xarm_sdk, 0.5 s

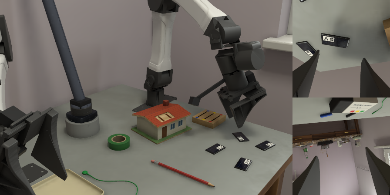R 282 -333 119, 84 27 -47, -31 95 0, 75. L 381 235 52, 33 26 -91, -68 74 -4, 68. Camera 670 -586 448, -55 75 -37, 81 59 -1
right.set_servo_cartesian([282.5, -333.1, 119.1, -179.9, 61.8, -162.0])
right.set_gripper_position(850)
left.set_servo_cartesian([380.9, 235.1, 52.0, -177.8, 24.9, -136.5])
left.set_gripper_position(771)

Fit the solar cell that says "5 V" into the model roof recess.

left.set_servo_cartesian([388.0, 225.3, 37.8, -180.0, 29.2, -133.7])
